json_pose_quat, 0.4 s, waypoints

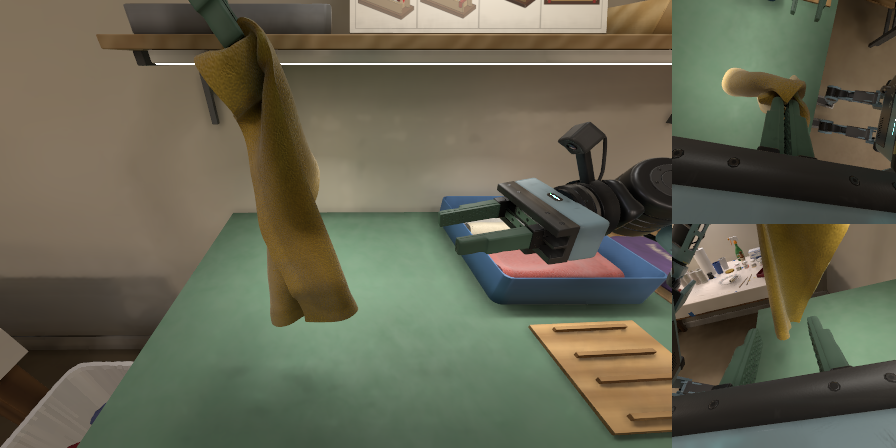R 489 -150 261, 0 98 -21, 100 0 0, 49. L 511 95 460, 1 -52 -85, -100 -2 0, 3. Base. Head 0 33. Camera 232 0 437, 84 0 -54, 0 -100 0
{"right": {"position": [0.489, -0.150, 0.261], "rotation": [0.444, -0.549, -0.550, -0.446], "gripper": 0.049}, "left": {"position": [0.511, 0.095, 0.460], "rotation": [0.188, 0.688, -0.674, 0.193], "gripper": 0.003}, "base": [0.000, 0.000, 0.000], "head": [0.000, 0.575]}

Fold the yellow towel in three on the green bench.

{"right": {"position": [0.493, -0.148, 0.263], "rotation": [0.455, -0.541, -0.544, -0.453]}, "left": {"position": [0.507, 0.091, 0.476], "rotation": [0.193, 0.686, -0.675, 0.192], "gripper": 0.004}}
